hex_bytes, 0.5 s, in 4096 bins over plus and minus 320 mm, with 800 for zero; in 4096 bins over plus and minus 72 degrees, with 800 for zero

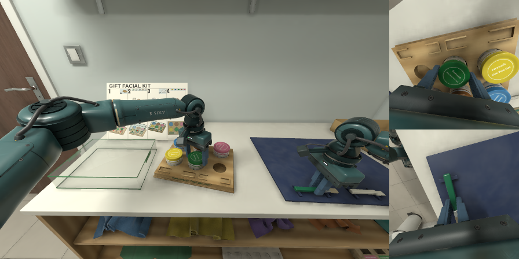R 386 371 281, 0 100 2, 5 -2 100, 13. L 7 347 396, 7 100 2, -79 4 61, 69. Base. Camera 400, 0 49 87, 100 0 0

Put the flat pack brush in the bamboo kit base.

802801800800800800ECA8017FA7C68008008003DA800800800
